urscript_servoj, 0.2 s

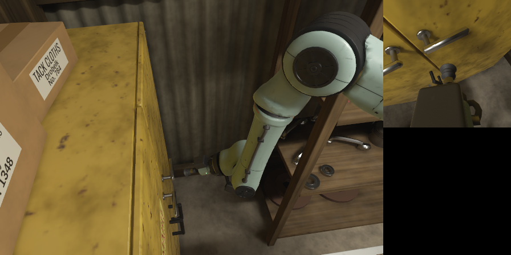R joints -43 71 6 104 -29 -53 -3, 693 439 794, 23 83 -50, 96 -27 0, 40. Camera 239 450 1467, 69 -6 -72, -13 -99 -4
servoj([-0.7508, 1.2406, 0.0967, 1.8094, -0.4993, -0.9177, -0.0452])
rq_move(0)

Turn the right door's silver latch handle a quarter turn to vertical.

servoj([-0.7460, 1.3003, 0.1040, 1.6758, -0.5328, -0.8486, -0.0061])
